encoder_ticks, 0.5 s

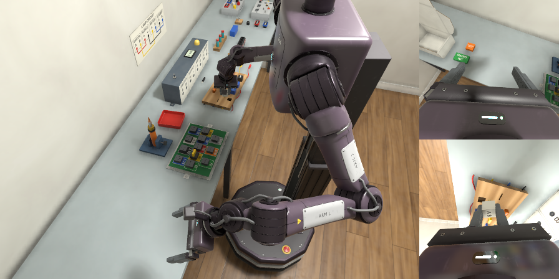R joints -30 22 12 111 -47 -79 135, 285 -376 96, 2 -30 -95, 100 4 0, 27. L joints -34 25 53 126 -64 -26 -121, 397 456 322, 75 2 -66, 4 -100 1, 110. Torso joints 919. Base. Camera 269 721 1051, 6 -63 -77, -100 -6 -3
1708,2304,2181,3313,1514,1146,3584,27,1664,2335,2645,3482,1315,1748,674,110,919,0,0,2048

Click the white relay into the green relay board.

1759,2499,1995,3346,1491,1264,3478,16,1663,2335,2646,3483,1314,1748,675,110,919,0,0,2048
